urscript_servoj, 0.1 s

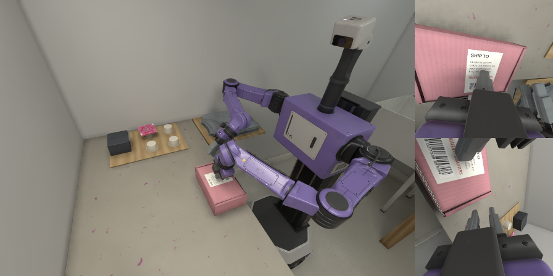R joints 97 58 82 133 -104 -92 19, 503 -163 940, 69 0 -73, 73 1 69, 25. L joints 85 20 97 86 -60 -92 92, 518 -43 908, 1 -33 -94, 0 -94 33, 0. Torso joints 683. Base. Camera 809 460 1562, -33 -72 -61, -92 39 3
servoj([1.6951, 1.0140, 1.4247, 2.3300, -1.8225, -1.6042, 0.3286]) # right
rq_move(187) # right
servoj([1.4872, 0.3482, 1.6912, 1.4966, -1.0386, -1.6053, 1.6106]) # left
rq_move(255) # left
set_torso([0.683])
set_base([0.000, 0.000, 0.0000])

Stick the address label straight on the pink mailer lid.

servoj([1.7513, 1.0619, 1.5091, 2.0748, -1.4614, -1.5717, -0.0659]) # right
rq_move(154) # right
servoj([1.4753, 0.3491, 1.6860, 1.4999, -1.0497, -1.5941, 1.6053]) # left
set_torso([0.682])
